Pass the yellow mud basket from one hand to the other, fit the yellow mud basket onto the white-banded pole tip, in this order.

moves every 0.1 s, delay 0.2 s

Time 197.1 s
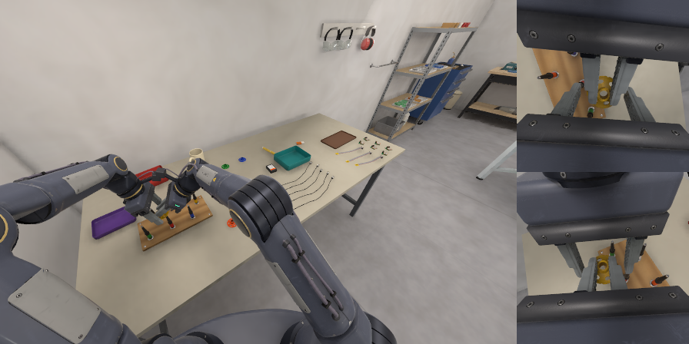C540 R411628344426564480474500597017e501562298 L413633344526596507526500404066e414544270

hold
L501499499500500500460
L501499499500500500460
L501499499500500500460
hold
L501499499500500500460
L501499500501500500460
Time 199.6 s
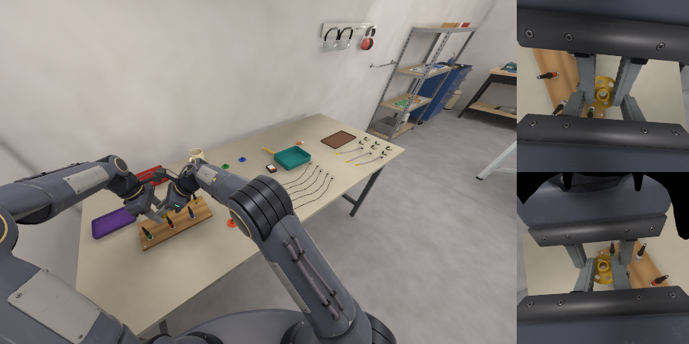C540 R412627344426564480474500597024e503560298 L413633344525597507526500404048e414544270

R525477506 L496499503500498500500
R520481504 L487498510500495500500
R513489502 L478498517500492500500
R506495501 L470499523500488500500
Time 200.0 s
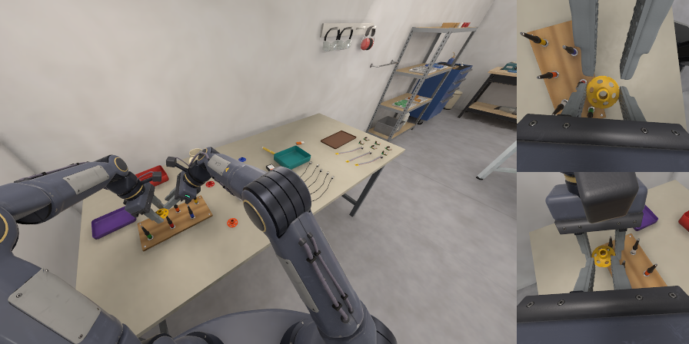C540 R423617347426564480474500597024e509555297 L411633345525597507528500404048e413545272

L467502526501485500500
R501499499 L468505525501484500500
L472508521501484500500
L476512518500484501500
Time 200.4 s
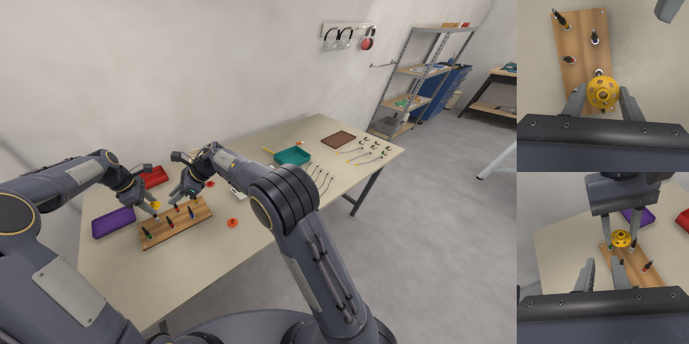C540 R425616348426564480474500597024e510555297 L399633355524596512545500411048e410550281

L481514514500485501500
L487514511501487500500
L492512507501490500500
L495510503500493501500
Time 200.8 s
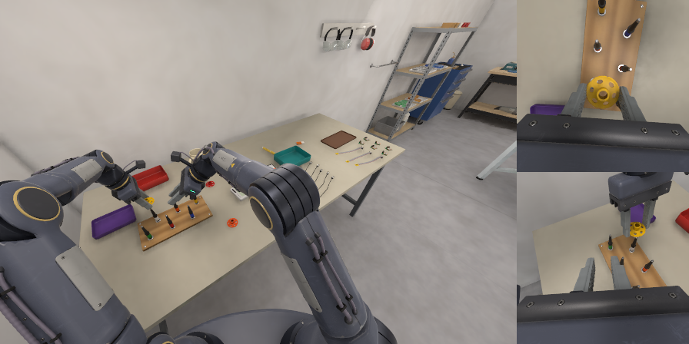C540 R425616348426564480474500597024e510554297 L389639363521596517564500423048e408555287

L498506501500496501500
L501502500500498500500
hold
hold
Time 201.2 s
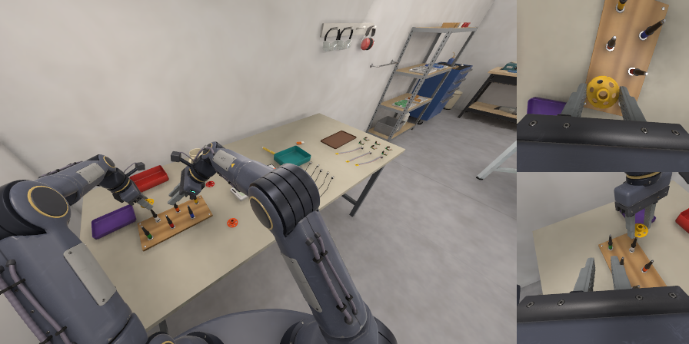C540 R425616348426564480474500597024e510554297 L387643365518596519571500429048e408556288

L500504499
L500510499
L500513499
L500514499
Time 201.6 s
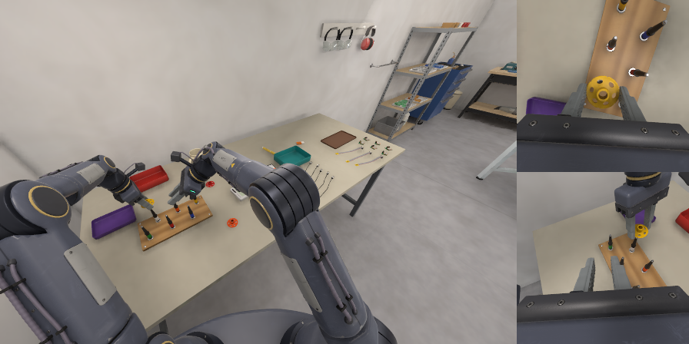C540 R425616348426564480474500597024e510554297 L386644365519596519571500430048e407557289

L500514499
L501516499
L501517499
L501518499
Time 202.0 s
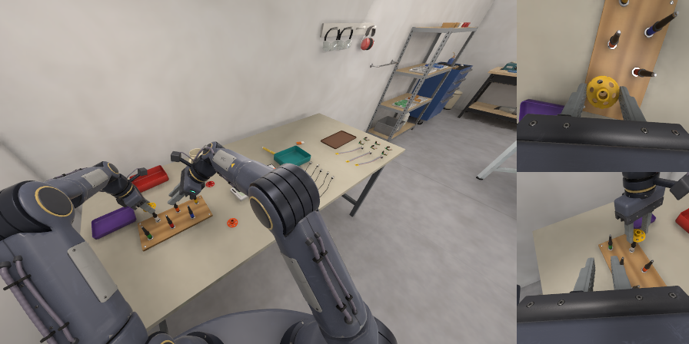C540 R425616348426564480474500597024e510554297 L386651365519596519571500429048e406559291

L501516499e500507508
L501513499
L501507499
L501502499
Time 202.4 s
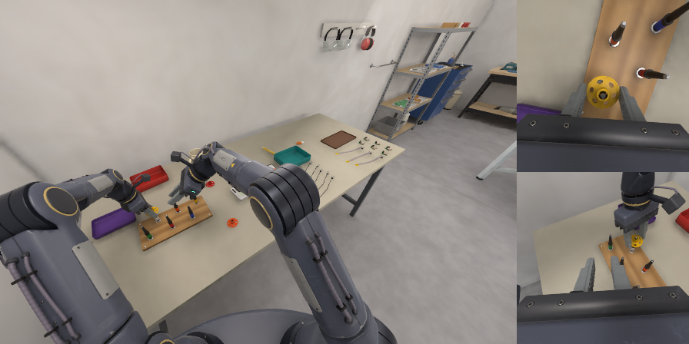C540 R425616348426564480474500597024e510554297 L386658365519596519571500429048e406562294

hold
hold
hold
L501501499
L501503499
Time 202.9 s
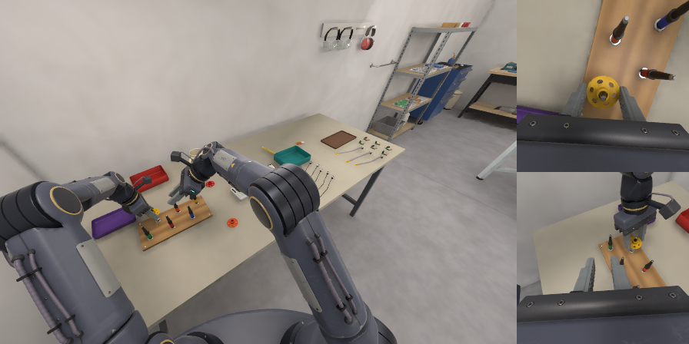C540 R425615348426564480474500597024e510554297 L386660365519596519571500429048e406562294

L501505499
L501506499
L501507499
L501509499
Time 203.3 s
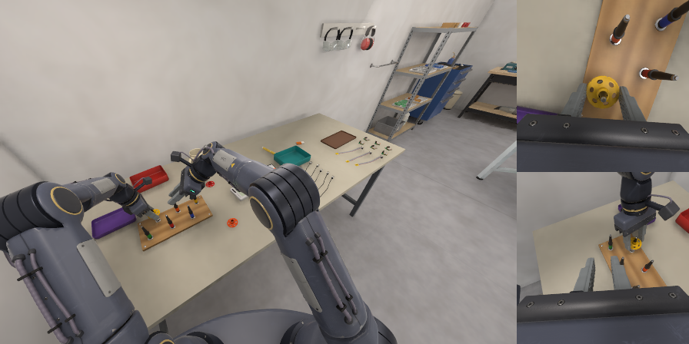C540 R425615348426564480474500597024e510554297 L386661365519596519571500430048e405563294

L501509499
L501510499
L501512499
L501514499
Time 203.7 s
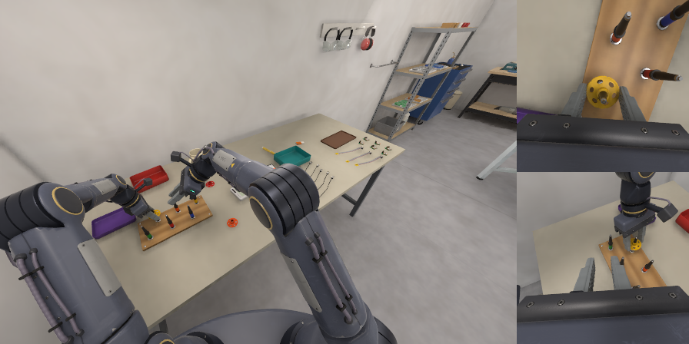C540 R425615348426564480474500597024e510555297 L386662365519596519571500429048e404563295

L501516499
L501517499
L501516499
L501519499
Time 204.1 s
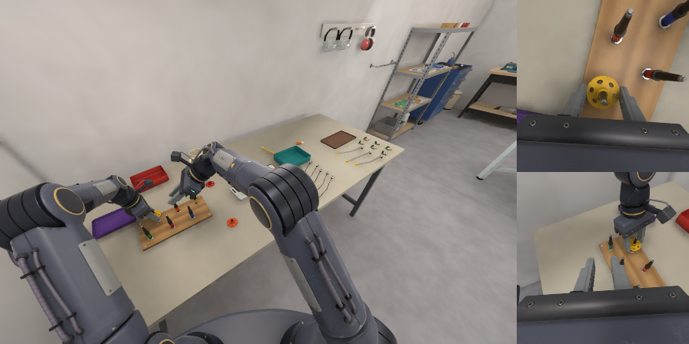C540 R425616348426564480474500597024e510555298 L386664366519596519571500429048e404564296

L501520499
hold
hold
R500499500
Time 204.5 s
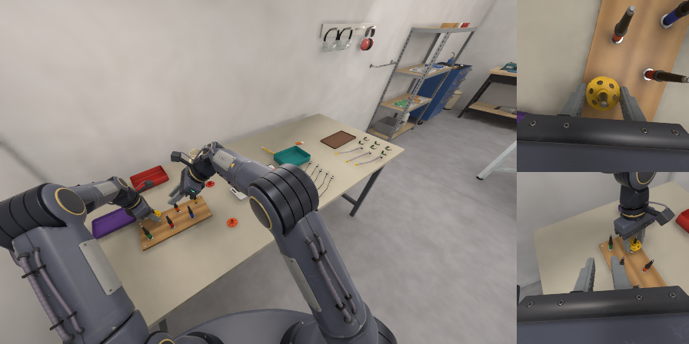C540 R425616348426564480474500597024e509555298 L385665366519596520571500430049e403565296

hold
L501512499
L501506499
L501501499
L501497499
L501495499
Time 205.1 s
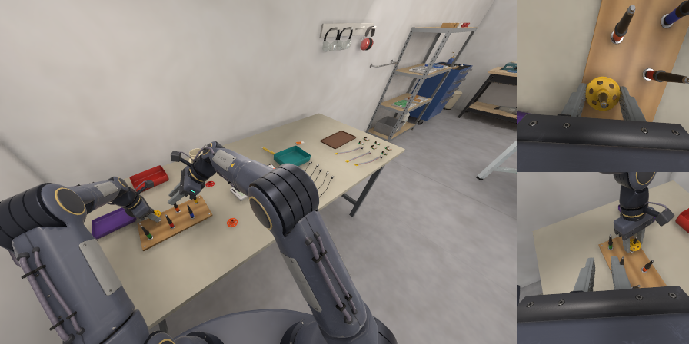C540 R425615348426564480474500597024e510555297 L386665365519596519571500430048e404564296

hold
hold
hold
L501498499
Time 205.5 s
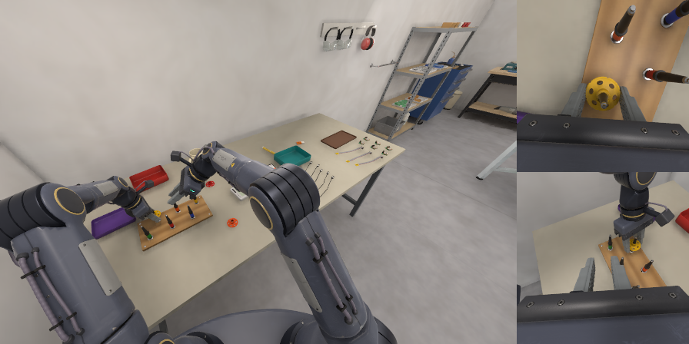C540 R425615347426564480474500597024e511554296 L386665365519596519571500430048e405564295

hold
hold
hold
L501498499500500500516
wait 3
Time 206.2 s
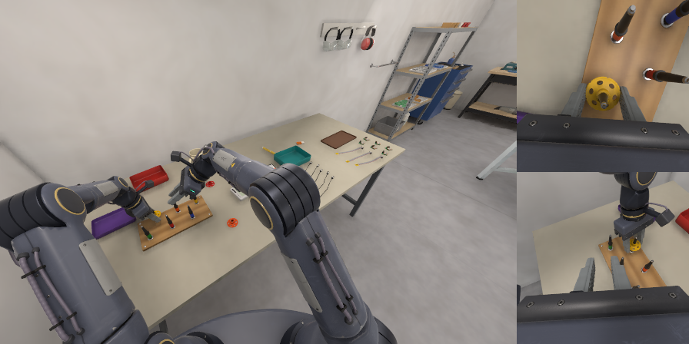C540 R425615348426564480474500597024e510554297 L386665365519596519571500430055e405564295

L501500498
L501492498
L500479498
L498466497
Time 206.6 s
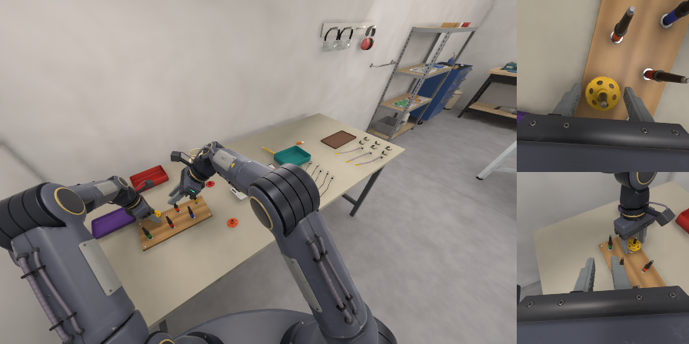C540 R425615348426564480474500597024e510554297 L386664365519596519571500429064e405564295

L497458495
L497456495
L497460495
L497468495
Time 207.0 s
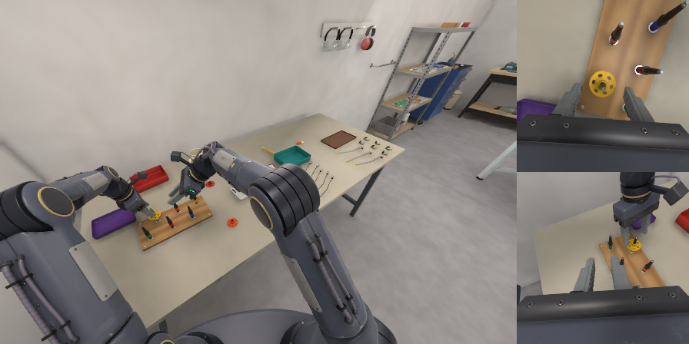C540 R425615348426564480474500597024e510554297 L385648363519596519571500430064e407557289

L497475495
L499485496
hold
hold
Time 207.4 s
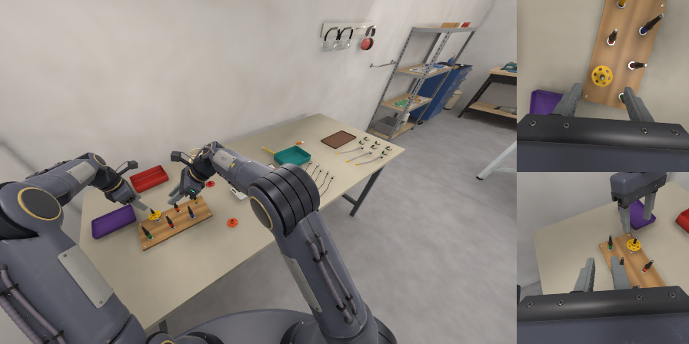C540 R425615348426564480474500597024e510554297 L383637362519596519571500430064e408554286

hold
hold
hold
hold
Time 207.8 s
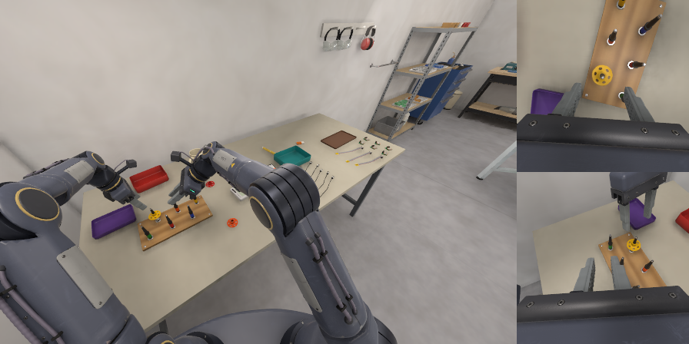C540 R425615348426564480474500597024e510554297 L383637362519596519571500430064e408554285

hold
hold
hold
hold
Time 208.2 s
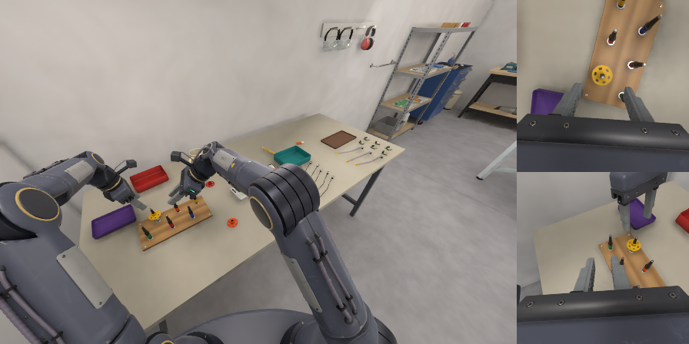C540 R425615348426564480474500597024e510554297 L383637362519596519571500429064e408554286

done
